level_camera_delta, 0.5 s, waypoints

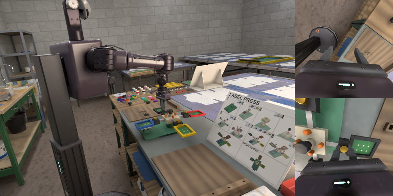R 73 472 1240, 0 100 0, -53 0 85, 25. L -327 363 1398, 0 100 0, 70 0 72, 70. Base. Camera 575, -3 29 96, 100 9 0

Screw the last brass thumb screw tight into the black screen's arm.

R499499499500501500515 L500500500500500500501 B500500500
